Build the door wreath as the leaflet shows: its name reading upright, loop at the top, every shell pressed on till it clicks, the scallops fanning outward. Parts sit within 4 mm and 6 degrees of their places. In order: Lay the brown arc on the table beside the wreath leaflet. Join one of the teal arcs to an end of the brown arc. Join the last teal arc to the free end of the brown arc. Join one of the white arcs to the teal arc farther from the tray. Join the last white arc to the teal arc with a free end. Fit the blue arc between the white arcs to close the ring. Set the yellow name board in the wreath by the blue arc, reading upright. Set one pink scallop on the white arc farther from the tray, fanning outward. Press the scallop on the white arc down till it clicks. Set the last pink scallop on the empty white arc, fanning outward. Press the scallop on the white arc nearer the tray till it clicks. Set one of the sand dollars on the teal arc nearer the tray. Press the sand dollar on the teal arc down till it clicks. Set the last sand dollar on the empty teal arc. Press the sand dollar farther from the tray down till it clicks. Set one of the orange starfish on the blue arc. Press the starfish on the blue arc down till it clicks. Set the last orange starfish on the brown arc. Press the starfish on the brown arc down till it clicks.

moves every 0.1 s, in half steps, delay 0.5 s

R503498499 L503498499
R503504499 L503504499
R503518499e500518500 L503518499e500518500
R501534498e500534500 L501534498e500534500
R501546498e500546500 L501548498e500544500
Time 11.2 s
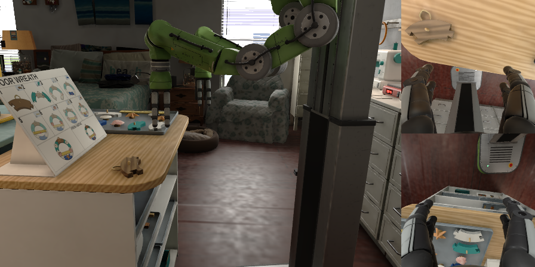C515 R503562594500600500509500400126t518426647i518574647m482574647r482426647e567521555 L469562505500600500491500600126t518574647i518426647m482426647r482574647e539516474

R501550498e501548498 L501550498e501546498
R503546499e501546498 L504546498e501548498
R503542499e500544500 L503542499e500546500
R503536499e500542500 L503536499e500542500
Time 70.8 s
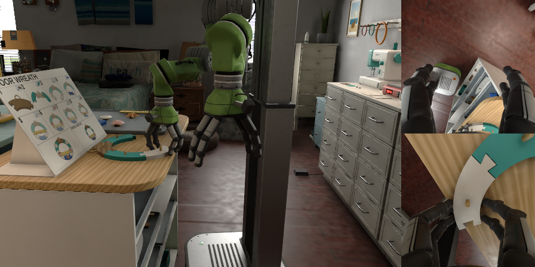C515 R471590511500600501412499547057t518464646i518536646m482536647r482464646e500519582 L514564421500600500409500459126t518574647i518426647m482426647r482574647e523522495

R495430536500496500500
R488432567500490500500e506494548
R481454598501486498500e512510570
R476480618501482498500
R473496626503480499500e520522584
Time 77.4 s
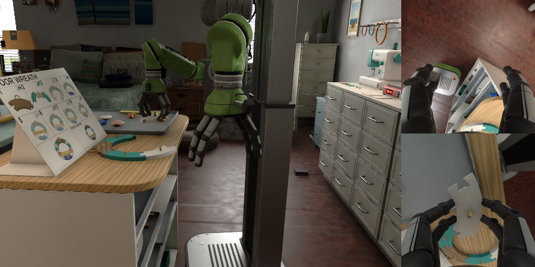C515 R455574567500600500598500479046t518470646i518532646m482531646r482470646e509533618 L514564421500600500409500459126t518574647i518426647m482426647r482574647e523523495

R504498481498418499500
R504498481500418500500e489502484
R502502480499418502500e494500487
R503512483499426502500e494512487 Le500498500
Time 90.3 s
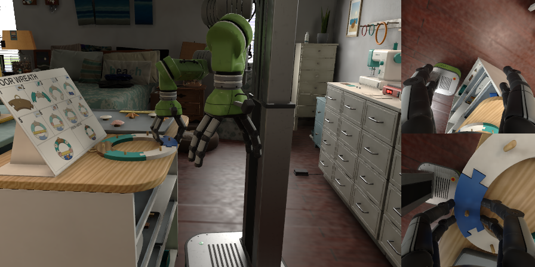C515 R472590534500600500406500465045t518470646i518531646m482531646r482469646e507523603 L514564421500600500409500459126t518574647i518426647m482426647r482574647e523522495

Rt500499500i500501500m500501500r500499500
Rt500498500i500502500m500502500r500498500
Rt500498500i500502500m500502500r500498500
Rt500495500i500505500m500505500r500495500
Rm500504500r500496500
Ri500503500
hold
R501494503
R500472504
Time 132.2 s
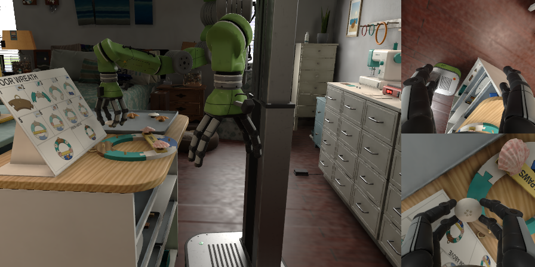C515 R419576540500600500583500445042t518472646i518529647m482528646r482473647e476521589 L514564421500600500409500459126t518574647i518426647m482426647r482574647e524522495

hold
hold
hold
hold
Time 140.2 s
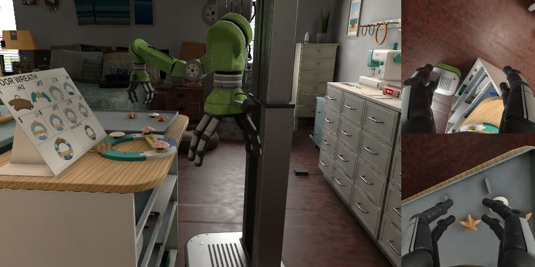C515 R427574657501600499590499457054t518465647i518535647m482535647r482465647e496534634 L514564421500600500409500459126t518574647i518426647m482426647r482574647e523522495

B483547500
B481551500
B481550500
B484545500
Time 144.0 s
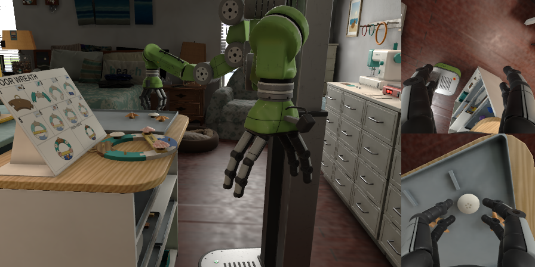C515 R444580644501600499592499460054t518465647i518535647m482535647r482465647e508535607 L531564386500600500409500459126t518574647i518426647m482426647r482574647e540522459

R503508499
R501526498
R501538498
R501536498
R502526501t500506500i500495500m500495500r500505500
hold
R504504500t500506500i500495500m500494500r500506500
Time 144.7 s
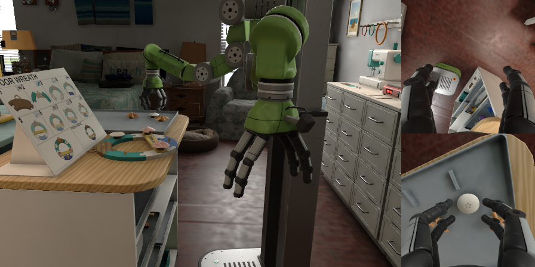C515 R444581643501600499592499460054t518465647i518535647m482535647r482465647e509536606 L531564386500600500409500459126t518574647i518426647m482426647r482574647e540522459

R503502499t500506500i500495500m500494500r500506500
Rt500506500i500495500m500494500r500506500
Rt500501500i500495500m500499500r500506500
Rt500503499i500497499m500496499r500503499
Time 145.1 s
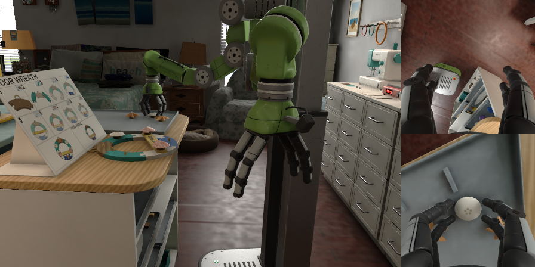C515 R444588643501600499592499460050t518467647i518533647m482533647r482467647e509539606 L531564386500600500409500459126t518574647i518426647m482426647r482574647e540522459

R502500501
hold
R503486499
R501462494
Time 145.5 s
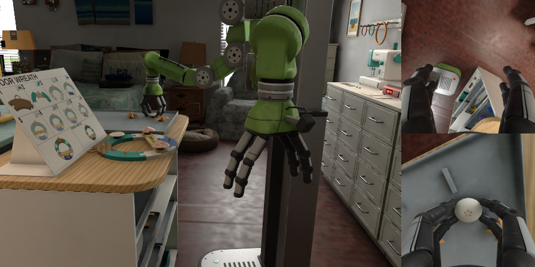C515 R444588643501600499592499460041t518472648i518529647m482529647r482472647e510539606 L531564386500600500409500459126t518574647i518426647m482426647r482574647e540522459

R500442477500502500500
R499436448500504500500
R495450418500506500500
R494474396498508499500
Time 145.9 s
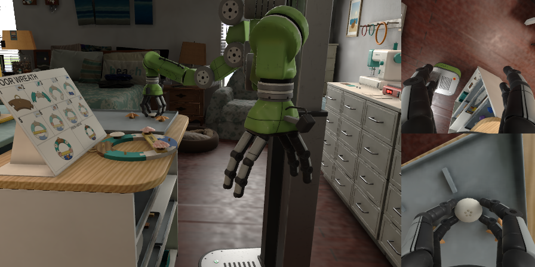C515 R444588643501600499592499460041t518472647i518529647m482528647r482473647e510539606 L531564386500600500409500459126t518574647i518426647m482426647r482574647e540522459

R493490384498508499500
R493498379498510499500
R493502379498510499500
R493502379497510501500
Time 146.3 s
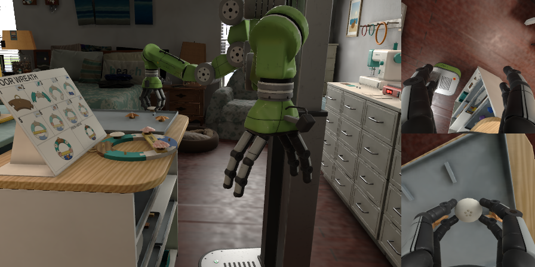C515 R444577635500600500591500458041t518472647i518529647m482528647r482473647e511534602 L531564386500600500409500459126t518574647i518426647m482426647r482574647e540522459

R493500379497510501500
R493500379496508500500
R493500379497508498500e488494474
R493500379498510499500e482496471
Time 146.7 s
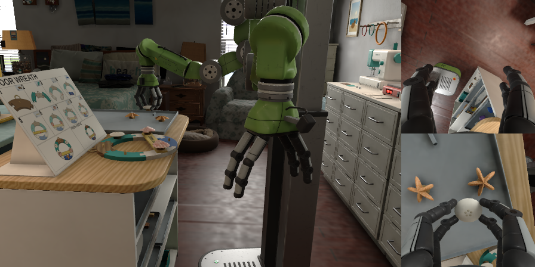C515 R442574610500600501588500452041t518472647i518529647m482528647r482473647e515532594 L531564385500600500409500459126t518574647i518426647m482426647r482574647e540522459

R493500379497510501500
R495500380497510501500
R493500379497510501500
R493500379497510501500
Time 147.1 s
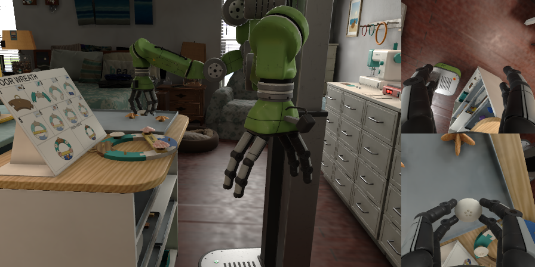C515 R440574584500600500584500446041t518472647i518529647m482528647r482473647e514530589 L531564386500600500409500459126t518574647i518426647m482426647r482574647e540522459

R493498379497508501500
R493498379497508501500
R493498379497510501500
R493500379499510502500
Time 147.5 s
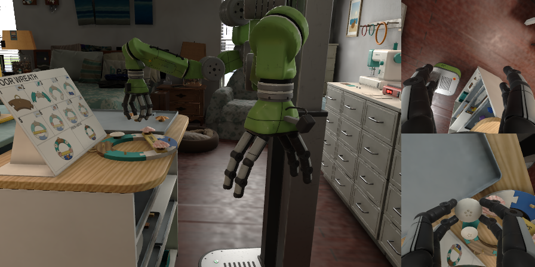C515 R439575558500600500580500440041t518472647i518529647m482528647r482473647e509528581 L531564385500600500409500459126t518574647i518426647m482426647r482574647e540522459

R493498379499510502500
R495498380497510501500
R495500388497508501500
R494506396497508501500
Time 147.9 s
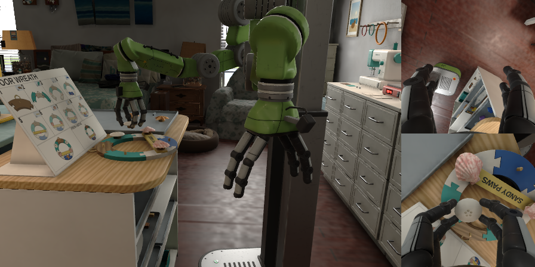C515 R437575532500600500576500435041t518472647i518529647m482528647r482473647e501523570 L531564385500600500409500459126t518574647i518426647m482426647r482574647e540522460

R494514417496506502500
R497524442498504503500
R500522469
R502510489497502501500
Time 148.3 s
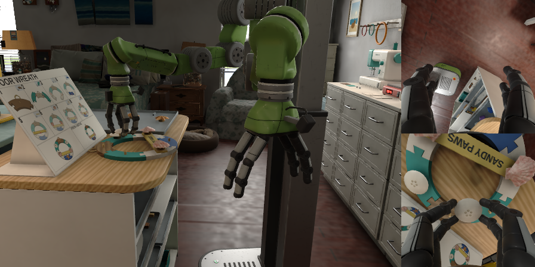C515 R436575506501600500571500430041t518472647i518529647m482528647r482473647e493516554 L531564385500600500409500459126t518574647i518426647m482426647r482574647e541522460

hold
hold
R501498503499500502500
hold
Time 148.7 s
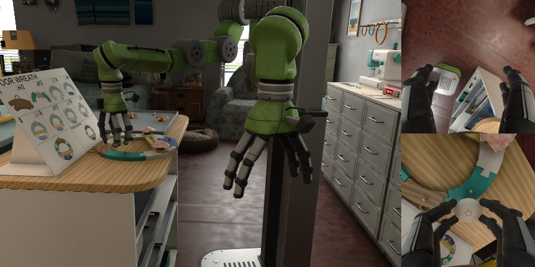C515 R435579490501600500568500427041t518472647i518529647m482528647r482473647e489512544 L531564385500600500409500459126t518574647i518426647m482426647r482574647e541522460

hold
hold
hold
hold
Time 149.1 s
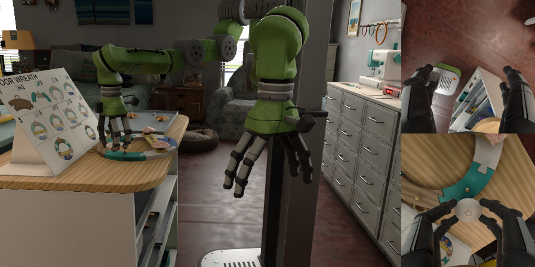C515 R435580490501600499568499426041t518472647i518529647m482528647r482473647e489512545 L531564386500600500409500459126t518574647i518426647m482426647r482574647e541522460

R515502514
R528504526e524528522
R534506529e527534525
R528504526
R519506519
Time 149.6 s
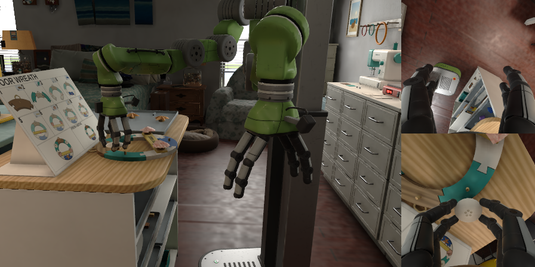C515 R434580489500600499568499426041t518472647i518529647m482528647r482473647e489512545 L531564385500600500409500459126t518574647i518426647m482426647r482574647e541522460

R508510510
R502512504
R502514501
R502514501
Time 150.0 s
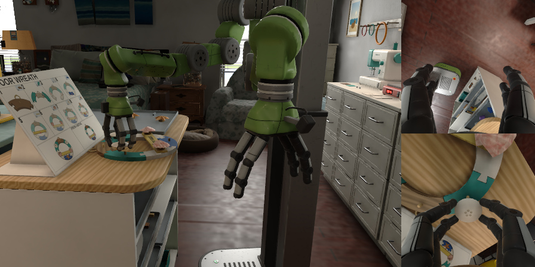C515 R440581494500600499568499426041t518472647i518529647m482528647r482473647e495519550 L531564386500600500409500459126t518574647i518426647m482426647r482574647e541522460

R502514504
hold
hold
hold
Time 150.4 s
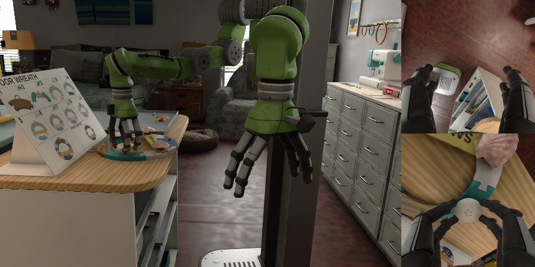C515 R441583496500600499568499426041t518472647i518529647m482528647r482473647e496520551 L531564385500600500409500459126t518574647i518426647m482426647r482574647e541522460

hold
Ri500498500m500497500r500502500
Rt500501500i500499500m500499500r500501500
Rt500499500i500501500m500501500r500499500
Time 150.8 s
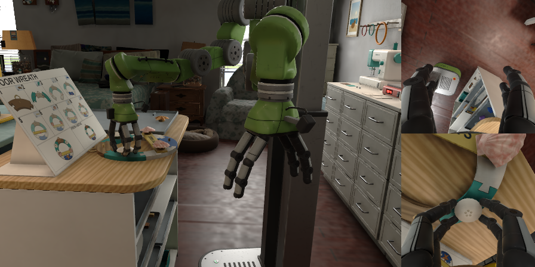C515 R441586496500600499568499426041t518472647i518529647m482528647r482473647e496521551 L531564386500600500409500459126t518574647i518426647m482426647r482574647e541522460

Rt500498500i500501500m500501500r500499500
Rt500498500i500502500m500502500r500498500
Rt500497500i500503500m500503500r500497500
Rt500497500i500504500m500503500r500496500
Ri500502500
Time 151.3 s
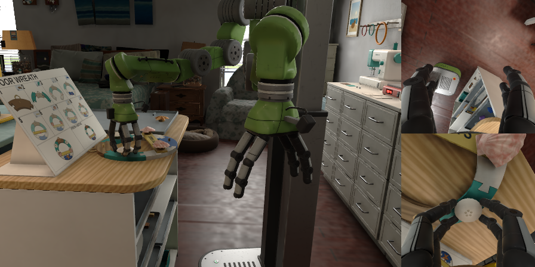C515 R441586496500600499568499426042t518472647i518529647m482529647r482472647e496521551 L531564385500600500409500459126t518574647i518426647m482426647r482574647e541522460

Ri500500499
Ri500499500
Rm500500499
R503488502
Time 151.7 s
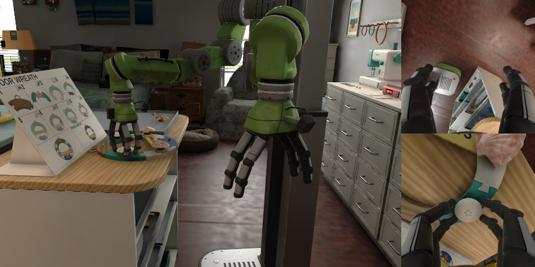C515 R441586496500600499568499426049t518468647i518533647m482532647r482468647e496521551 L531564385500600500409500459126t518574647i518426647m482426647r482574647e541522460

R503476502t500504499i500498500m500496499r500503499
R502474501t500510500i500492500m500491500r500509500
R501480503t500513500i500488500m500488500r500512500
R502484501t500512500i500488500m500488500r500512500
Rt500506500i500490500m500494500r500506500
Rt500504500i500495500m500495500r500506500
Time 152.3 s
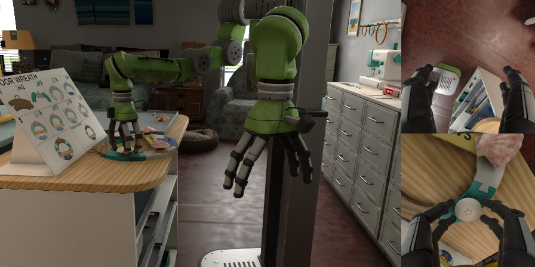C515 R441583496500600499568499426048t518468647i518532647m482532646r482468647e496520551 L531564385500600500409500459126t518574647i518426647m482426647r482574647e541522460

R501502503t500503499i500497499m500497499r500503499
Rt500508497i500491496m500489496r500511496
Rt500501500i500498500m500499500r500502500
Rt500504498i500493498m500494498r500507498
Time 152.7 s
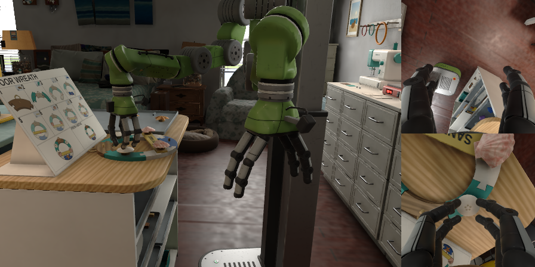C515 R441580495500600499568499426022t518482647i518520647m482520646r482480647e496519551 L531564385500600500409500459126t518574647i518426647m482426647r482574647e541522460

Rt500496501i500503502m500503502r500497502
Rt500497501
hold
hold
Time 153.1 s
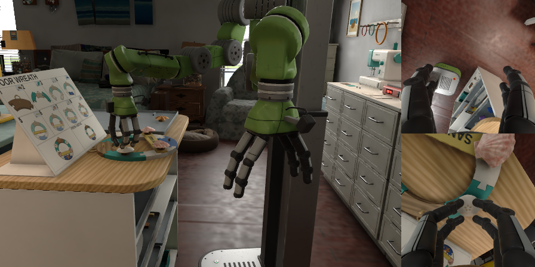C515 R441581496500600499568499426009t518488645i518513645m482513644r482487645e496519551 L531564385500600500409500459126t518574647i518426647m482426647r482574647e541522460

R502498504
Rr500499500
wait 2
R501504503
R501510503
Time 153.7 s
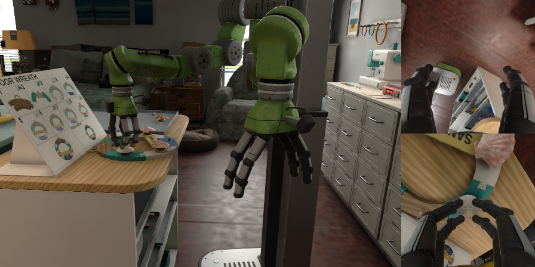C515 R441581496500600499568499426016t518484647i518515646m482515646r482485646e496519551 L531564385500600500409500459126t518574647i518426647m482426647r482574647e541522460

R503514502
R503512502
R503516502
R502518504
Rm500501501
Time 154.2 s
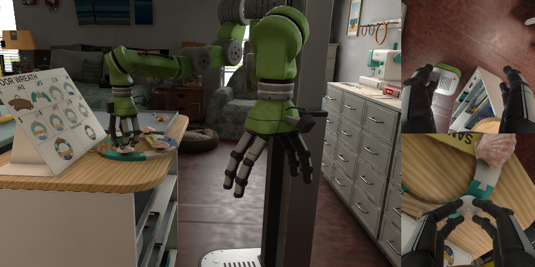C515 R441582496500600499568499426016t518484647i518516646m482515646r482484646e496519551 L531564385500600500409500459126t518574647i518426647m482426647r482574647e541522460

R502518504i500502501
hold
Ri500502502r500501501
R502512504i500503502m500503501r500500501
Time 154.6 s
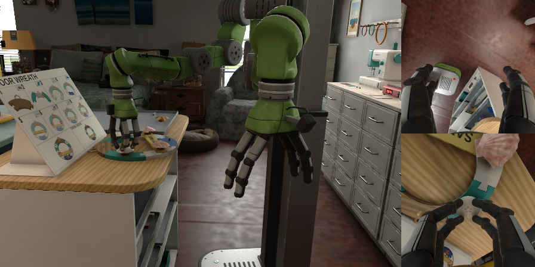C515 R441583496499600499568499426016t518484647i518515646m482515646r482483646e496520551 L532564386500600500409500459126t518574647i518426647m482426647r482574647e540522460

R502478504t500499500i500504502
R502444508
R504444528i500501500m500501500
R512474558500502500500t500498500i500501499m500502499r500498499
R516494591500504500500t500492500i500506499m500507499r500492499
R516498614500506500500t500487500i500512500m500512500r500486500
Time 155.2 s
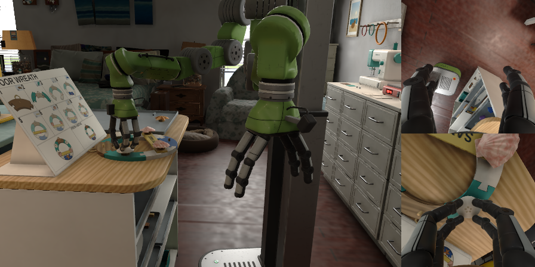C515 R441582496500600499568499426016t518484647i518516647m482516647r482484647e496519551 L531564386500600500409500459126t518574647i518426647m482426647r482574647e540522460

R516500626501506498500t500483500i500517500m500517500r500482500
R516500626501506498500t500483500i500519500m500518500r500481500
R516500626501506498500t500488500
R517500627503506499500m500508500
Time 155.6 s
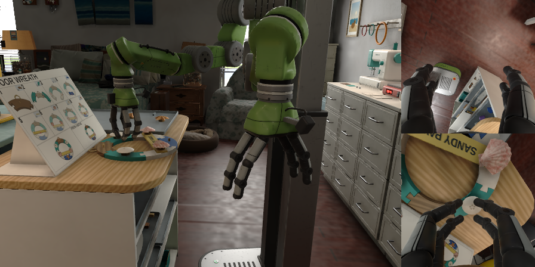C515 R442574504500600499567499426021t518482647i518518647m482518646r482483647e500520559 L531564385500600500409500459126t518574647i518426647m482426647r482574647e541522460

R517500627503504499500i500503500e545516553
R517498627503504499500e542514546
R517498627501506498500e541510541
R517498627503506499500e539506533
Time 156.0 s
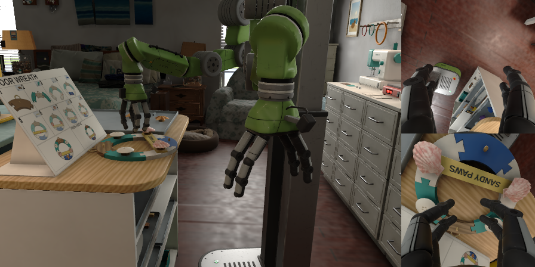C515 R445574530500600498564499423058t518463647i518536647m482536646r482464647e510525575 L531564386500600500409500459126t518574647i518426647m482426647r482574647e540522460

R517500627503506499500e535508528 Le500500500
R517500627503506499500
R516500629503506499500
R502500501500500500500
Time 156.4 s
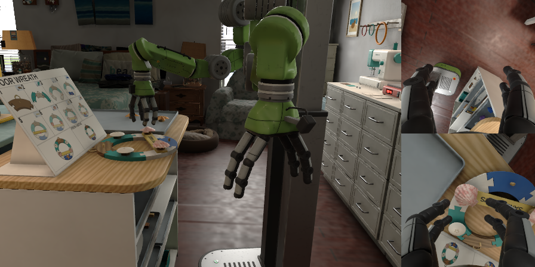C515 R448574556499600498561499421066t518459647i518541647m482541646r482459646e520528586 L531564385500600500409500459126t518574647i518426647m482426647r482574647e540522459

R496500449
hold
hold
hold
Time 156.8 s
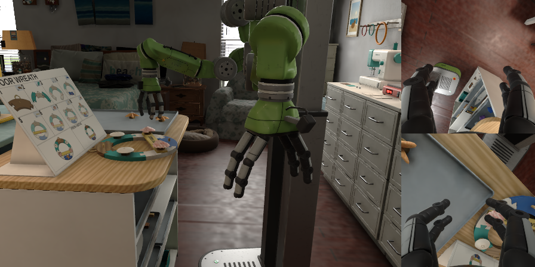C515 R451574583500600498557499418067t518459647i518541647m482541646r482459646e527529591 L531564385500600500409500459126t518574647i518426647m482426647r482574647e540522459

hold
R502500504 L502494504
Re500500500 L502490501e500490500
Re502494501 L502482501e500480500
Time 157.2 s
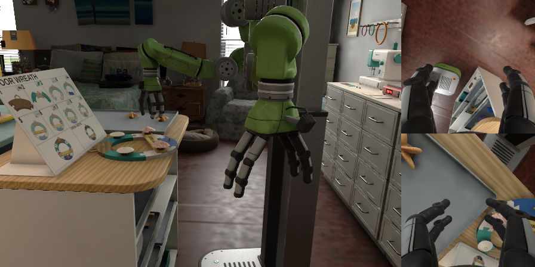C515 R451574579500600499558499418067t518459647i518541647m482541646r482459646e526529590 L531564385500600500409500459126t518574647i518426647m482426647r482574647e540522459

Re504486500 L502472501e500474500
R501500503e504486500 L501466503e500472500
Re504490500 L501464503e500470500
Re504490500 L502472504e500474500
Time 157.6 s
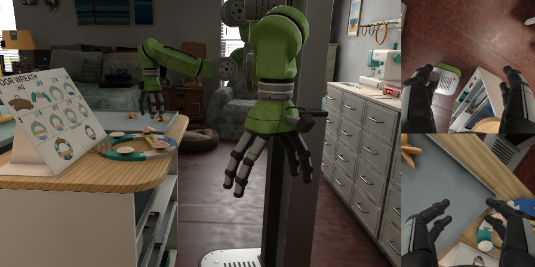C515 R451575580500600498558499418067t518459647i518541647m482541646r482459646e526529590 L531563386500600500409500459126t518574647i518426647m482426647r482574647e540521459

Re504490500 L502478504e500480500
Re504492500 L502484501e500486500
Re503494499 L502486501e500488500
Re503496499 L502488501e500490500
